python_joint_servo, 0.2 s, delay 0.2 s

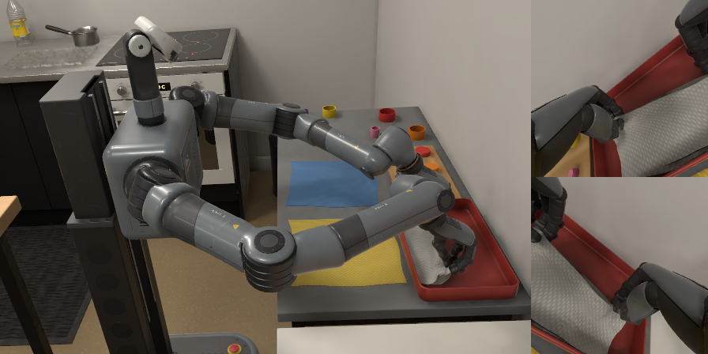R joints 66 55 -55 72 -118 63 -146, 709 -196 48, -1 -1 -100, 100 -3 -1, 0, tips 15 40 122, 23 47 124, 6 50 126, -13 48 121. L joints 71 25 -62 74 41 -74 62, 715 -14 50, -1 0 -100, -100 1 1, 0, tips 19 -52 118, 25 -65 126, 6 -63 123, -13 -57 121. Torso joints 543. Base. Camera 353 -1098 829, -4 86 -51, 100 1 -7
right.servo_j([1.157, 0.961, -0.968, 1.260, -2.064, 1.096, -2.552])
right.gripper.move(0.000)
right.move_thumb(0.015, 0.040, 0.122)
right.move_index(0.023, 0.047, 0.124)
right.move_middle(0.006, 0.050, 0.126)
right.move_ring(-0.013, 0.048, 0.121)
left.servo_j([1.244, 0.433, -1.088, 1.288, 0.722, -1.292, 1.087])
left.gripper.move(0.000)
left.move_thumb(0.019, -0.052, 0.118)
left.move_index(0.025, -0.065, 0.126)
left.move_middle(0.006, -0.063, 0.123)
left.move_ring(-0.013, -0.057, 0.121)
torso.move(0.543)
base.move(0.000, 0.000, 0.000)

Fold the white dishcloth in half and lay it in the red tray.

right.servo_j([1.189, 0.857, -0.976, 1.065, -2.062, 1.044, -2.640])
right.move_thumb(0.022, 0.072, 0.104)
right.move_index(0.022, 0.026, 0.112)
right.move_middle(0.006, 0.036, 0.118)
right.move_ring(-0.013, 0.048, 0.120)
left.servo_j([1.289, 0.341, -1.102, 1.062, 0.746, -1.190, 1.010])
left.move_thumb(0.022, -0.073, 0.106)
left.move_index(0.023, -0.037, 0.115)
left.move_middle(0.006, -0.055, 0.120)
left.move_ring(-0.014, -0.058, 0.121)
